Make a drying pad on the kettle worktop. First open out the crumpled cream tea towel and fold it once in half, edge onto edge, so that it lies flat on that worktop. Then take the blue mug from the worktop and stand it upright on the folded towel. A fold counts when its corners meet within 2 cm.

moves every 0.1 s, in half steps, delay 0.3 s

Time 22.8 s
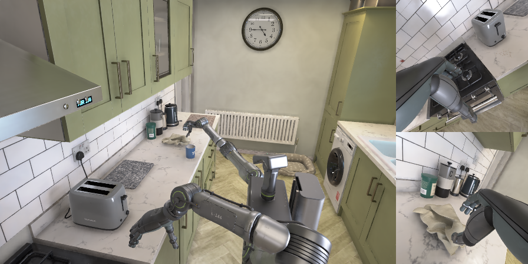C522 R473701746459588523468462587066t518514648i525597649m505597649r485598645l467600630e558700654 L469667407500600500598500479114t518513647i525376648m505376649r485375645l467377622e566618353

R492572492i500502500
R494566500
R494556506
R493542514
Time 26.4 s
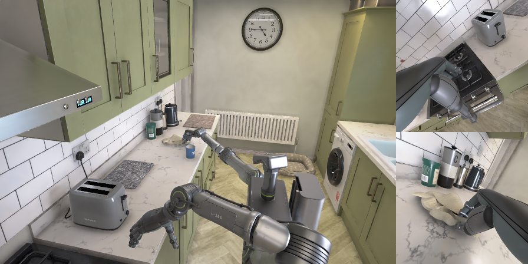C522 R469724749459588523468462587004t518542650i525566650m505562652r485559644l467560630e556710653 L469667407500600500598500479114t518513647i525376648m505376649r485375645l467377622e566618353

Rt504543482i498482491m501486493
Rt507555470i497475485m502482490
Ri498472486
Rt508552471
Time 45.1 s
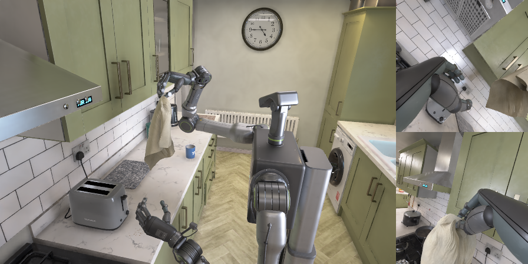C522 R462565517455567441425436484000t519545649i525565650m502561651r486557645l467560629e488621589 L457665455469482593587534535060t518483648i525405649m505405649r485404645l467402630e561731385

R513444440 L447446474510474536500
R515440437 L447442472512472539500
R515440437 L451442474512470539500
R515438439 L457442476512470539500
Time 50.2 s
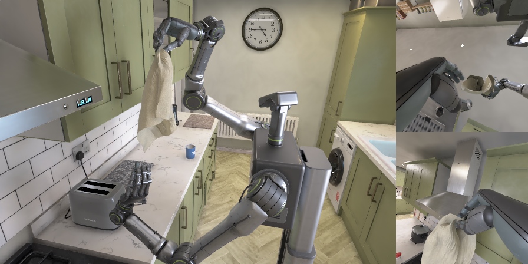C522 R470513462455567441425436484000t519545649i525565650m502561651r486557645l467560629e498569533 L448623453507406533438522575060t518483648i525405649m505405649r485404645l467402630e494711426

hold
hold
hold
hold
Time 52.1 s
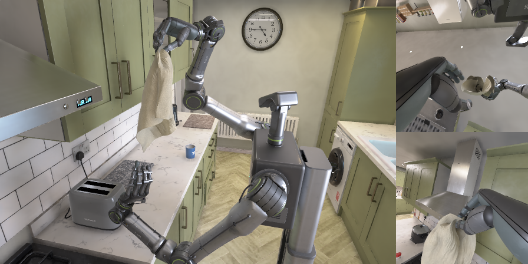C522 R470513462455567441425436484000t519545649i525565650m502561651r486557645l467560629e498569533 L448621453509406532435518573060t518483648i525405649m505405649r485404645l467402630e493710427

L513456513515478523500
L518450511511484519500
L518446511506490510500
L518448511
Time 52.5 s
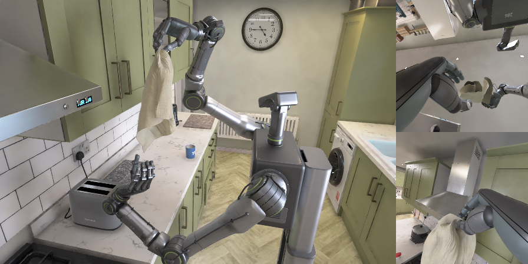C522 R470513462455567441425436484000t519545649i525565650m502561651r486557645l467560629e498569533 L450615455520405524422500563060t518483648i525405649m505405649r485404645l467402630e484701428

L516456509
L514466507
L510478504
hold
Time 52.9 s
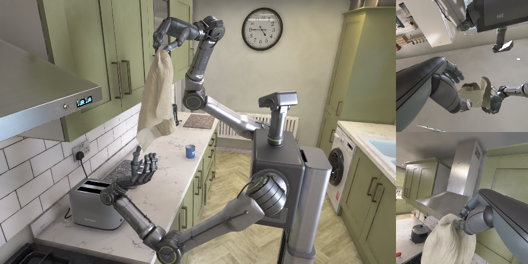C522 R470513462455567441425436484000t519545649i525565650m502561651r486557645l467560629e498569533 L452608456523405522420494559060t518483648i525405649m505405649r485404645l467402630e481697429

hold
L504496502
hold
hold
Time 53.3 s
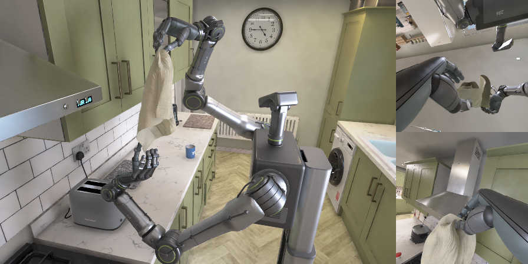C522 R470513462455567441425436484000t519545649i525565650m502561651r486557645l467560629e498569533 L453604457523405522419495559060t518483648i525405649m505405649r485404645l467402630e480696429

hold
Lt500498500i500502500m500502500r500502500l500502500
Lt500495500i500505500m500505500r500505500l500505500
Lt500495500i500505500m500505500r500505500l500505500
Lt500495500i500505500m500505500r500505500l500505500
Lt500496500i500505500m500505500r500505500l500505500
Lt500496500i500505500m500505500r500505500l500505500
Lt500495500i500505500m500505500r500505500l500505500
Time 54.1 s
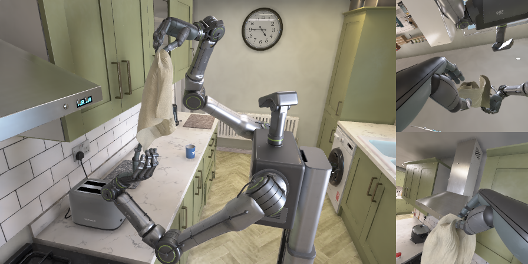C522 R470513462455567441425436484000t519545649i525565650m502561651r486557645l467560629e498569533 L453604457523405522419495559051t518479648i525410649m505410649r485409645l467407630e480696429

Lt500495500i500505500m500505500r500505500l500505500
Lt500495500i500505500m500505500r500505500l500505500
Lt500495500i500505500m500505500r500505500l500505500
Lt499495500i500505500m500505500r500505500l500505500
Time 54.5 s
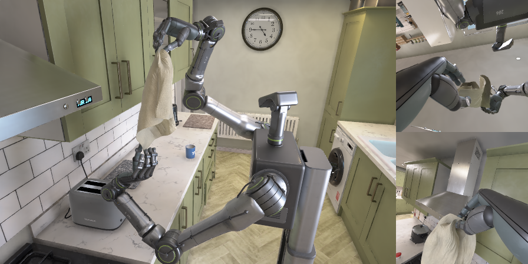C522 R470513462455567441425436484000t519545649i525565650m502561651r486557645l467560629e498569533 L453604457523405522419495559040t518474648i525416649m505416649r485415645l467413630e480696429

Lt499494500i500505500m500505500r500505500l500505500
Lt500494500i500505500m500505500r500505500l501505500
Lt500494500i500505500m500505500r500505500l501505500
Lt500494500i500505500m500505500r500505500l500505500
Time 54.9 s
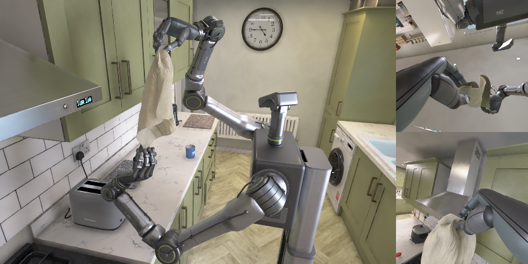C522 R470513462455567441425436484000t519545649i525565650m502561651r486557645l467560629e498569533 L453604457523405522419495559028t518468648i525423649m505423649r485422645l467420630e480696429

Lt500494500i500505500m500505500r500505500l500505500
Lt500494500i500505500m500505500r500505500l500505500
Lt500494500i500506500m500505500r500505500l500505500
Lt500494500i500506500m500505500r500505500l500505500
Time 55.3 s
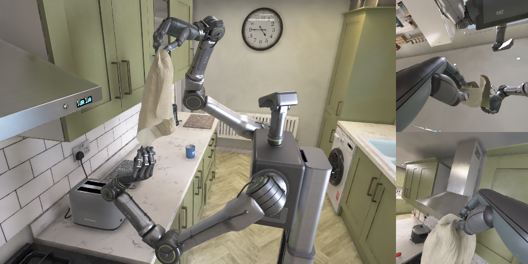C522 R470513462455567441425436484000t519545649i525565650m502561651r486557645l467560629e498569533 L453604457523405522419495559014t518460648i525429649m505429649r485428645l467426630e480696429

Lt500494500i500506500m500505500r500505500l500505500
Lt500493499i500507499m500506499r500505500l500505500
Lt500492499i500507498m500506499r500506500l500505500
Lt500487496i499508497m500503498l500504500
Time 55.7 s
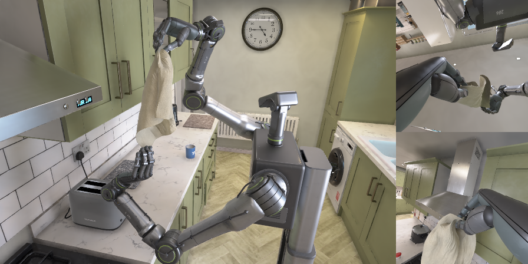C522 R470513462455567441425436484000t519545649i525565650m502561651r486557645l467560629e498569533 L453604457523405522419495559000t518453649i525436650m505435649r485435645l467433630e480696429

Lt503468486i498518493m500509495
Lt506452474i497527488m501514492
Lt507449470i497530485m502516492
hold
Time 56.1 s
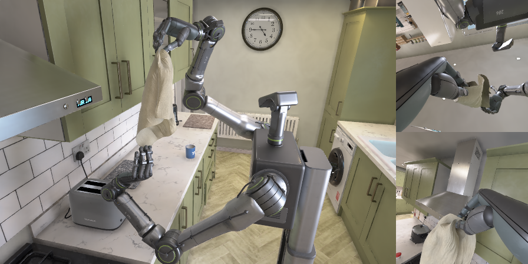C522 R470513462455567441425436484000t519545649i525565650m502561651r486557645l467560629e498569533 L453604457523405522419495559000t518452649i525438650m505437650r485442645l467439630e480696429

Lt506451470
Lm495514492
hold
Lm498515492
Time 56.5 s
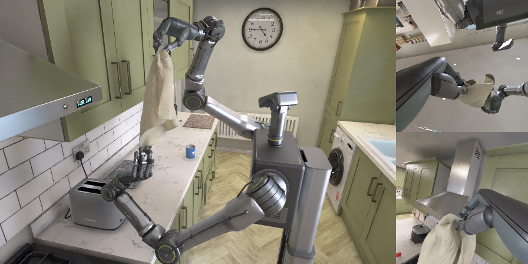C522 R470513462455567441425436484000t519545649i525565650m502561651r486557645l467560629e498569533 L453604457523405522419495559000t520449649i526439650m511439650r485442645l467440630e480696429

hold
hold
Lt506452471
hold
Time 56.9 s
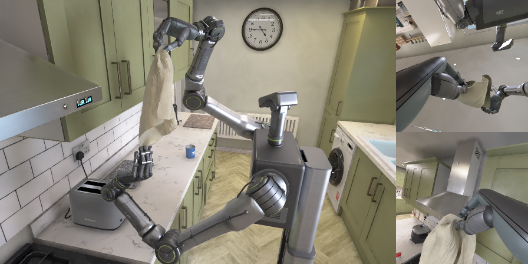C522 R470513462455567441425436484000t519545649i525565650m502561651r486557645l467560629e498569533 L453604457523405522419495559000t519447648i526438650m502441648r485442645l467440630e480696429

hold
hold
hold
hold
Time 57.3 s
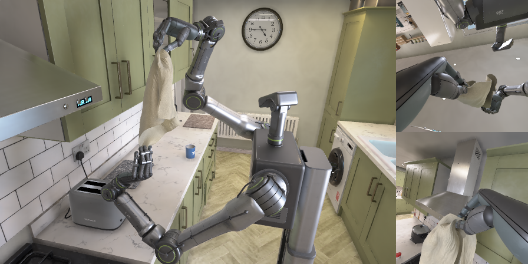C522 R470513462455567441425436484000t519545649i525565650m502561651r486557645l467560629e498569533 L453604457523405522419495559000t519447648i526438650m502442648r485443645l467440630e480696429

hold
hold
hold
hold
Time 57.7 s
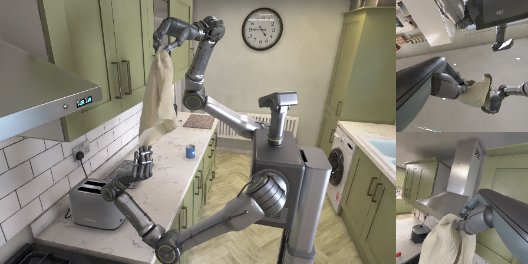C522 R470513462455567441425436484000t519545649i525565650m502561651r486557645l467560629e498569533 L453604457523405522419495559000t519447648i526438650m502442648r485443645l467440630e480696429

hold
hold
hold
hold
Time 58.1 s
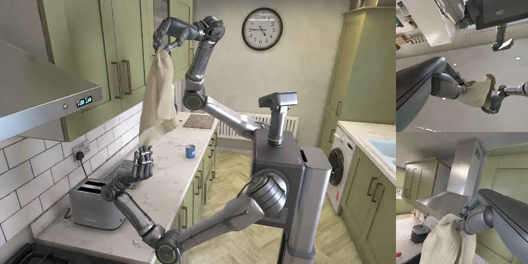C522 R470513462455567441425436484000t519545649i525565650m502561651r486557645l467560629e498569533 L453604457523405522419495559000t519447648i526438650m502442648r485443645l467440630e480696429

hold
hold
hold
hold
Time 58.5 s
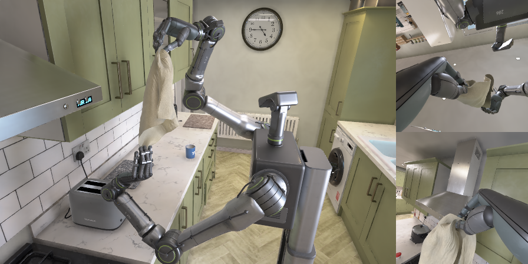C522 R470513462455567441425436484000t519545649i525565650m502561651r486557645l467560629e498569533 L453604457523405522419495559000t519447648i526438650m502442648r485443645l467440630e480696429

hold
hold
hold
hold
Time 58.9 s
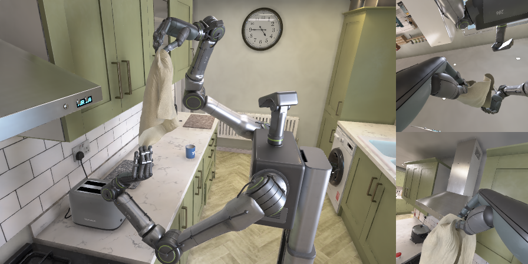C522 R470513462455567441425436484000t519545649i525565650m502561651r486557645l467560629e498569533 L453604457523405522419495559000t519447648i526438650m502442648r485443645l467440630e480696429

hold
hold
R499508520496502500500 L508496496496504494500
R496520542490504502500 L514496491493506486500
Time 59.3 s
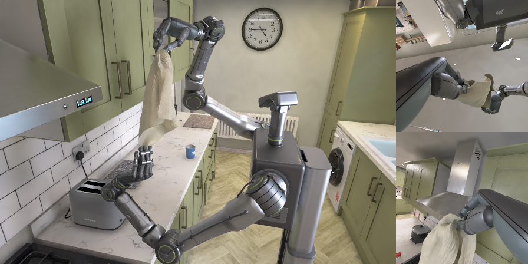C522 R470513462455567441425436484000t519545649i525565650m502561651r486557645l467560629e498569533 L453604457523405522419495559000t519447648i526438650m502442648r485443645l467440630e480696429

R491528568484506501500 L521492485489510475500
R488532588480508499500 L523488483485514467500
R490534600478510499500 L525484481484518463500
R491538604478510499500 L525482483482520461500
R492542602476512499500 L523480487482522461500
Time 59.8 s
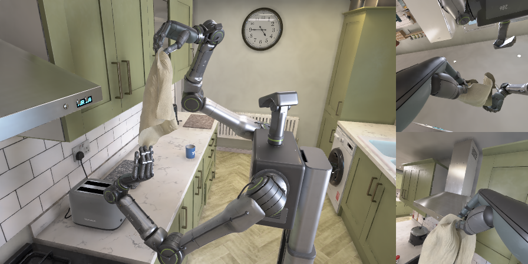C522 R469515466454564439425435488000t519545649i525565650m502561651r486557645l467560629e495574537 L454604455517405525421502561000t519447648i526437650m502442648r485443645l467440630e483700427

R492548598476512497500 L520480491482522461500
R492554596476512495500 L516478497480524461500
R494556596478512495500 L514478501480524461500
R496556596478514495500 L510478508480524461500
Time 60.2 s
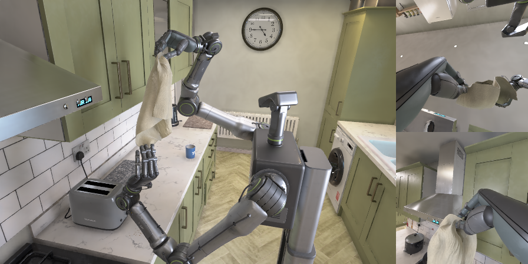C522 R467521482450556434425434501000t518545649i525565650m502561651r486557645l467560629e489584549 L457601453500406534431524568000t519446648i526437651m502442648r485443645l467440630e492709423

R498552598478514495500 L507478512480524463500
R498550600478514493500 L505478518480524463500
R498550602478514493500 L503480524480524463500
R499554604478514491500 L501480530480526463500
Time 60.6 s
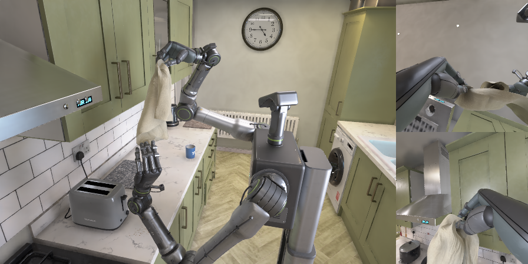C522 R465531500445546430424438518000t518545649i525565650m502561651r486557645l467560629e486597566 L458598453484413547450548572000t519446648i526436651m502442648r485443645l467440630e501716419

R501556604478514491500 L501482534480526465500
R501562604478512489500 L498484538478526465500
R502566602479512487500 L496486542478524465500
R500576592479512487500 L494488546476524465500
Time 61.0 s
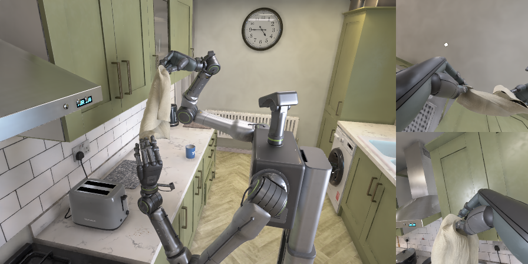C522 R464538514442540429424443530000t518545649i525565650m502561651r486557645l467560629e487604578 L457595457475422558469563571000t519446648i526436651m502442648r485443645l467440630e503718418

R500584582479514485500 L494488550476524465500
R501590572477514485500 L494490554475524467500
R499594564477512483500 L492492556475522467500
R499598562475512481500 L491494558473522467500
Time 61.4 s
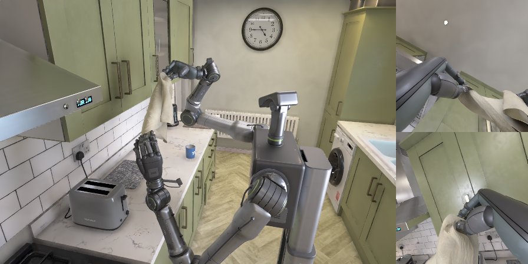C522 R463551533439534429423454544000t518545649i525565650m502561651r486557645l467560629e494618601 L456593466471438573496577564000t519445648i526436651m502442648r485443645l467440630e503718417

R499600560475512481500 L491494560471520467500
R499600560473514479500 L489494562469520467500
R500600556473512479500 L489494564469518467500
R500598554471512477500 L489496566469518467500
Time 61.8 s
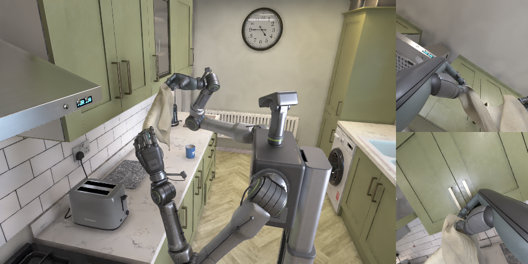C522 R462564542437531429423466554000t518545649i525565650m502561651r486557645l467560629e499627610 L454593474471453583517583553000t520445647i526436651m502442648r485443645l467440630e500716419

R498598550471512477500 L489496566467516467500
R498594548471512477500 L491494566467516467500
R498590546471514477500 L491492564465514466500
R498586544471514477500 L489490562465510468500
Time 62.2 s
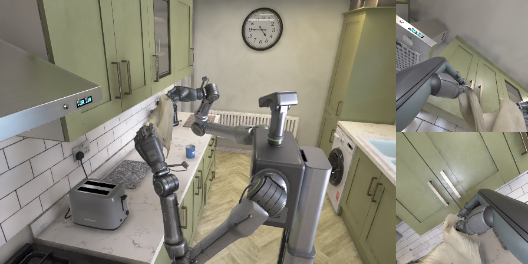C522 R462581552435526429424485563000t518545649i525565650m502561651r486557645l467560629e508641621 L452594486473473593538585536000t520445647i526435651m502442648r485443645l467440630e493710421

R496582542469514477500 L491488560463508468500
R496580540469514477500 L491484558461506468500
R494578538469514477500 L494480554461504470500
R496576538471514479500 L496474550459502470500
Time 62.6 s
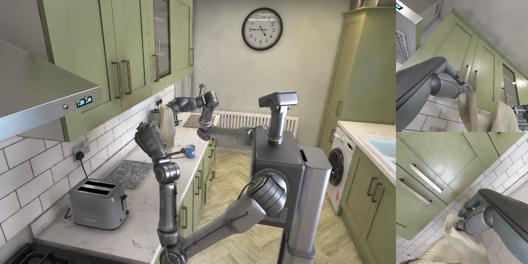C522 R461596560433523429428506570000t518545649i525565650m502561651r486557645l467560629e517652628 L450594497479495598556581516000t520445647i526435651m502442648r485443645l467440630e483700425

R494574538471514479500 L498468544459498472500
R494572538471514479500 L502458536459496472500
R494568536471514479500 L507450530459492474500t505455472
R497562532475514481500 L513444521461490476500
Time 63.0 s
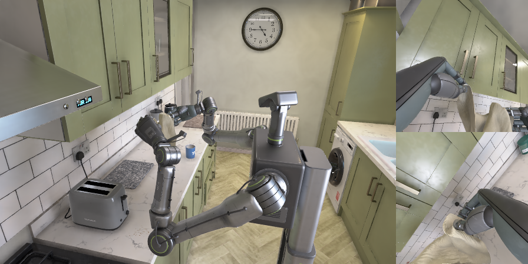C522 R459611568430518431437530572000t518545649i525565650m502561651r486557645l467560629e528662633 L448593508484523596571570496000t520444647i526435651m502442648r485443645l467440630e468679433

R497556528477514483500 L517444513465490478500
R497546524481512487500 L518448505471490485500
R497536516484508489500 L516456499476490489500
R500520508 L510472496
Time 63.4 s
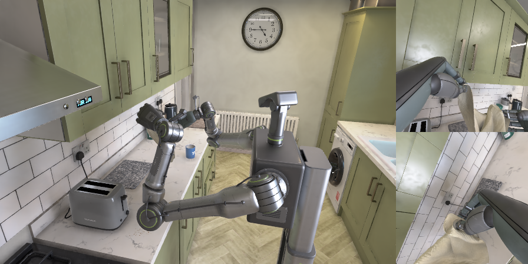C522 R458621574427516434446546570000t518545649i525565650m502561651r486557645l467560629e534667635 L449587513485543589580558485000t520444647i526435651m502443648r485443645l467440630e461660438

R502508502496502496500 L506484496492496496500
hold
hold
hold
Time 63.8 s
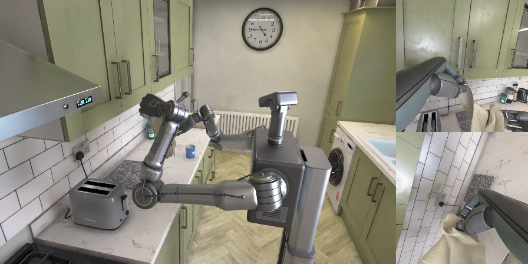C522 R457628578424514436453556568000t518545649i525565650m502561651r486557645l467560629e538671636 L451581514485556581585550482000t520444647i526434651m503443648r485443645l467440630e458642443

R502498498 L504498496
hold
hold
hold
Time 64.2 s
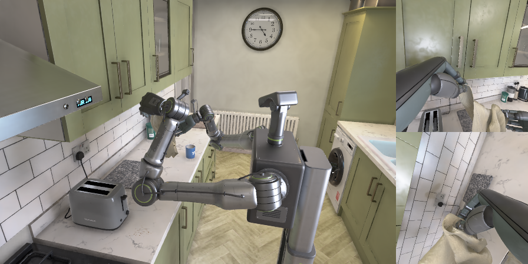C522 R457628578424514436454557568000t518545649i525565650m502561651r486557645l467560629e539671636 L451580513485558580586548482000t520444647i526434651m503443648r485443645l467440630e457641444

hold
hold
hold
hold
